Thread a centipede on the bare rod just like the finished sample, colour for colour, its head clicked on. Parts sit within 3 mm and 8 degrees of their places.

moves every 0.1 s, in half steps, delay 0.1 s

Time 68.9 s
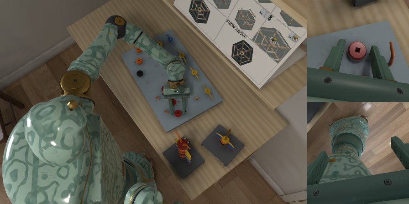C567 R474730252500600500510500401110e482684181 L493795351501571429400500499043e437719418

hold
L500500500500500500482
hold
hold
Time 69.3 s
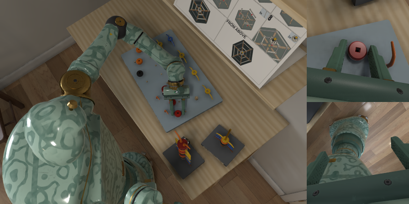C567 R474729252500600500510500401110e482684181 L493795351501571430400500499032e437719418

hold
hold
L499500502500500500490
hold
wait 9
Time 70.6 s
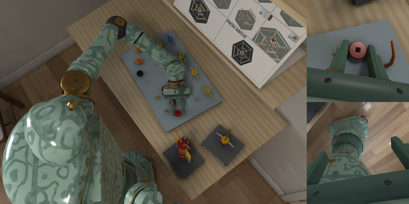C567 R474730252500600500510500401110e482684181 L493795351501571429400500499031e437719418

L498484499
L501466496
L510440488
L522418476500498500500
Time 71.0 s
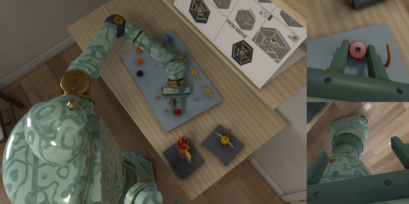C567 R474730252500600500510500401110e482684181 L494791351501571430400500498031e436718418

L542408457497488500500
L561408441494478501500
L567408433493472499500
L567408433493468499500e538470485
